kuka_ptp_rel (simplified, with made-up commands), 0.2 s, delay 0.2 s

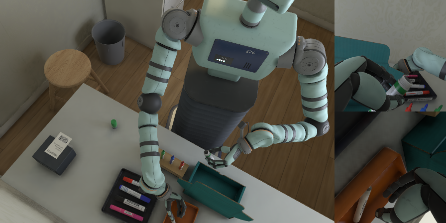R joints 46 13 -25 48 92 -64 -142, 613 -54 57, 78 37 -50, -60 68 -42, 20, tips 13 22 105, 18 54 106, 3 55 105. L joints 23 37 -42 127 39 -53 103, 399 4 218, 0 -85 -53, -100 0 0, 16, tips 13 -24 105, 18 -52 106, 3 -53 105. Torso joints 302. Base. Camera 765 -156 1181, -46 -3 -89, -24 97 9

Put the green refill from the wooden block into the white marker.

R: PTP_REL {A1 -1.32, A2 2.28, A3 -0.63, A4 6.50, A5 -0.47, A6 -1.86, A7 5.45}
R: GRIP(31.9)
R: SET_middle({middle_x 1.0, middle_y 0.6, middle_z 0.0})
L: GRIP(1.0)
